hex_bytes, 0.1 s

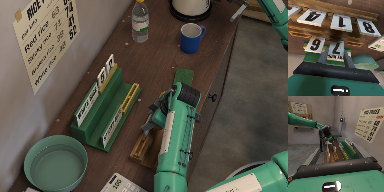R 249 1007 1144, -61 7 -79, -77 -28 57, 110. L 19 1209 829, -47 86 20, -39 -1 -92, 49. Camera 1316, 0 79 61, 100 0 0

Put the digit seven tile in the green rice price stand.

8008008008008008000007D87FF7BC800800800A80
